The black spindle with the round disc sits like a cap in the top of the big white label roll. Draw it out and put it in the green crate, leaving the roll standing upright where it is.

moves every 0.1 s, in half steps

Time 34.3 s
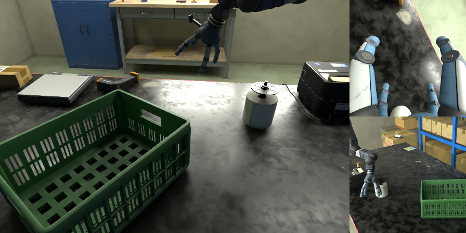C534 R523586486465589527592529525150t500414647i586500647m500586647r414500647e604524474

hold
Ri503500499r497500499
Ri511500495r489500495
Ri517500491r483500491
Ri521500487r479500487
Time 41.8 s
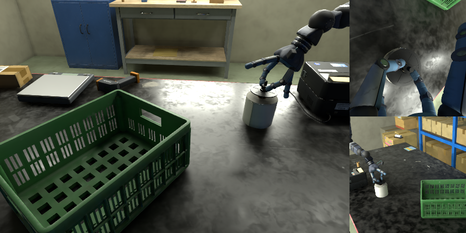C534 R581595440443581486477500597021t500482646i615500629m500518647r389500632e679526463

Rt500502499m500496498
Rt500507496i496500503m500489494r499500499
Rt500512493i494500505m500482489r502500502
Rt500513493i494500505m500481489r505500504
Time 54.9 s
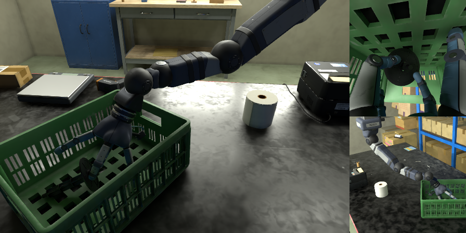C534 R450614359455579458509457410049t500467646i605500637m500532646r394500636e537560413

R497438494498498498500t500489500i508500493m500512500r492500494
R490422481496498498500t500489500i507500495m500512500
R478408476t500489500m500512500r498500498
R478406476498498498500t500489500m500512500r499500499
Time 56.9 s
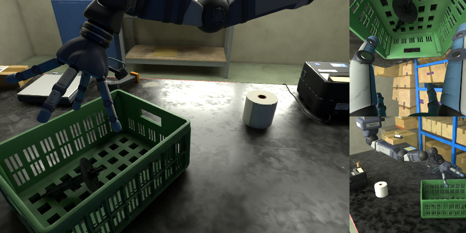C534 R443566353455579458509457410150t500414647i613500630m500586647r387500631e523531410

hold
hold
hold
hold
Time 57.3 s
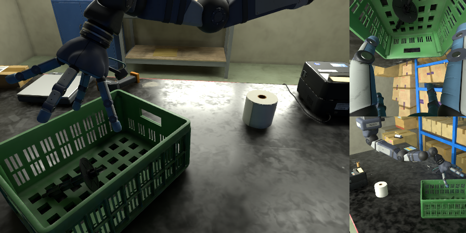C534 R443566353455579458509457410150t500414647i613500630m500586647r387500631e523531410

done
